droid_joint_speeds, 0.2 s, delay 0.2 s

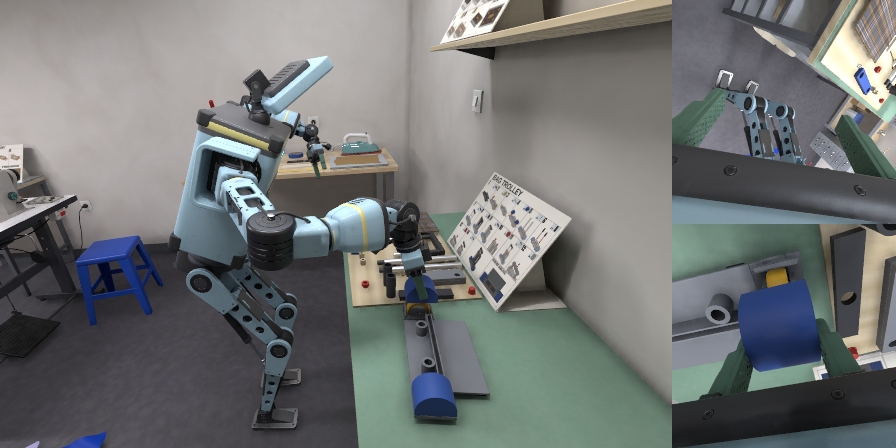R joints 94 68 -75 99 72 -74 38, 538 -428 883, 26 -3 -96, 12 99 0, 57. L joints 70 122 -70 117 -37 58 -4, 276 481 958, 20 -55 -81, 29 -76 58, 110. Torso joints 419. Base. Camera 333 -1171 1403, 0 91 -40, 100 -3 -7

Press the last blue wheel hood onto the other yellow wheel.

[-0.04, 0.02, -0.01, 0.12, -0.07, 0.00, 0.20, 0.57, 0.00, 0.00, 0.00, 0.00, 0.00, 0.00, 0.00, 0.00, 0.000, 0.000, 0.000, 0.00]
